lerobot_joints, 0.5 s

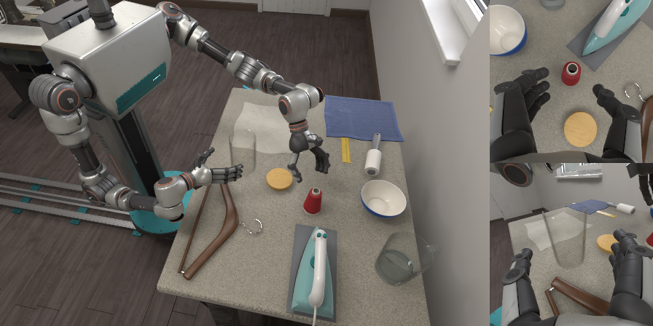R joints 2 9 -3 106 -99 72 -158, 485 -51 130, 28 94 -20, 96 -29 1, 126, tips 0 -74 145, 23 72 146, 0 72 146, -23 72 146. L joints 61 9 -40 60 -137 72 -94, 777 20 154, 49 -34 -81, -56 -83 1, 69, tips 0 44 145, 23 -43 146, 0 -43 146, -23 -43 146. Torso joints 679. Camera 903 -618 944, -33 56 -76, 88 48 -3
{"right_j1.pos": 2.4, "right_j2.pos": 9.1, "right_j3.pos": -3.5, "right_j4.pos": 105.8, "right_j5.pos": -99.3, "right_j6.pos": 72.5, "right_j7.pos": -157.7, "right_grip.pos": 100, "right_thumb_x.pos": 0.0, "right_thumb_y.pos": -73.9, "right_thumb_z.pos": 144.9, "right_index_x.pos": 23.0, "right_index_y.pos": 71.7, "right_index_z.pos": 146.4, "right_middle_x.pos": 0.0, "right_middle_y.pos": 71.7, "right_middle_z.pos": 146.4, "right_ring_x.pos": -23.0, "right_ring_y.pos": 71.7, "right_ring_z.pos": 146.4, "left_j1.pos": 61.4, "left_j2.pos": 8.6, "left_j3.pos": -39.9, "left_j4.pos": 60.2, "left_j5.pos": -136.7, "left_j6.pos": 71.8, "left_j7.pos": -93.8, "left_grip.pos": 55, "left_thumb_x.pos": 0.0, "left_thumb_y.pos": 44.2, "left_thumb_z.pos": 144.9, "left_index_x.pos": 23.0, "left_index_y.pos": -42.8, "left_index_z.pos": 146.4, "left_middle_x.pos": 0.0, "left_middle_y.pos": -42.8, "left_middle_z.pos": 146.4, "left_ring_x.pos": -23.0, "left_ring_y.pos": -42.8, "left_ring_z.pos": 146.4, "t1.pos": 679.2}

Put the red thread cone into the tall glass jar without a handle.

{"right_j1.pos": 0.6, "right_j2.pos": 8.0, "right_j3.pos": -4.7, "right_j4.pos": 102.8, "right_j5.pos": -99.0, "right_j6.pos": 71.3, "right_j7.pos": -162.4, "right_grip.pos": 100, "right_thumb_x.pos": 0.0, "right_thumb_y.pos": -74.0, "right_thumb_z.pos": 144.9, "right_index_x.pos": 23.0, "right_index_y.pos": 72.5, "right_index_z.pos": 146.1, "right_middle_x.pos": 0.0, "right_middle_y.pos": 72.5, "right_middle_z.pos": 146.1, "right_ring_x.pos": -23.0, "right_ring_y.pos": 72.5, "right_ring_z.pos": 146.1, "left_j1.pos": 61.7, "left_j2.pos": 7.9, "left_j3.pos": -40.2, "left_j4.pos": 58.5, "left_j5.pos": -137.3, "left_j6.pos": 71.5, "left_j7.pos": -93.8, "left_grip.pos": 55, "left_thumb_x.pos": 0.0, "left_thumb_y.pos": 44.5, "left_thumb_z.pos": 145.3, "left_index_x.pos": 23.0, "left_index_y.pos": -42.3, "left_index_z.pos": 145.7, "left_middle_x.pos": 0.0, "left_middle_y.pos": -42.3, "left_middle_z.pos": 145.7, "left_ring_x.pos": -23.0, "left_ring_y.pos": -42.3, "left_ring_z.pos": 145.7, "t1.pos": 679.1}
